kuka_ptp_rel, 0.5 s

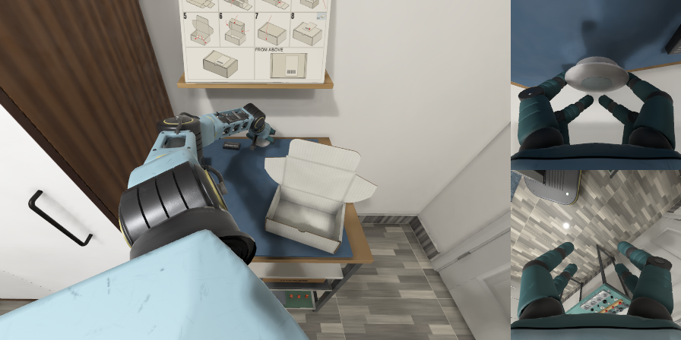R joints 80 62 -58 129 98 -108 51, 370 -209 319, 7 2 -100, 96 28 7, 59, tips 18 -37 131, 19 38 131, -19 38 131, -19 -37 131. L joints 10 72 -20 59 62 -40 -62, 464 727 76, 43 40 -81, -67 74 1, 66, tips 18 42 131, 19 -40 131, -19 -11 126, -19 12 126. Torso joints 750. Base. Head 63 46. Camera 91 74 651, 31 62 -72, 89 -46 0

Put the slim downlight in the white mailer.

R: PTP_REL {A1 -0.01, A2 -0.30, A3 0.09, A4 -0.19, A5 -0.03, A6 -0.19, A7 0.09}
R: GRIP(58.9)
L: PTP_REL {A1 -0.78, A2 35.03, A3 -36.32, A4 37.26, A5 -16.56, A6 18.58, A7 57.83}
L: GRIP(51.3)
